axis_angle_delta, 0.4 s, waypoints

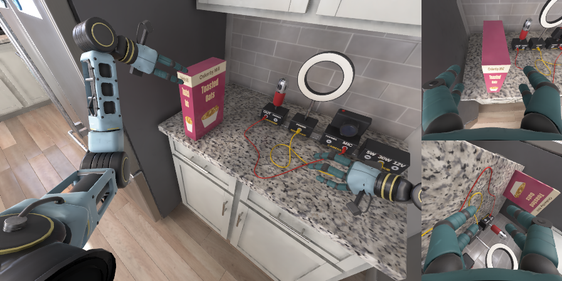R 562 -111 138, 44 76 -48, -21 61 77, 49, tips 19 -33 131, 19 33 131, -19 33 131, -19 -33 131. L 593 406 324, 79 -24 -57, -29 -96 0, 104, tips 18 60 131, 19 -60 131, -19 -60 131, -19 60 131. Base. Camera 129 37 554, 66 31 -68, 43 -90 0

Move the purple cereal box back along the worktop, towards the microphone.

right position: 0.0 0.0 0.0; thumb: 0.0 0.0 0.0; index: 0.0 0.0 0.0; middle: 0.0 0.0 0.0; ring: 0.0 0.0 0.0
left position: 8.0 -3.4 -6.1; rotation: -0.08 0.16 0.98 1.9; gripper: 10.4; thumb: 0.0 0.0 0.0; index: 0.0 0.0 0.0; middle: 0.0 0.0 0.0; ring: 0.0 0.1 0.0
base: 0.0 0.0 0.0
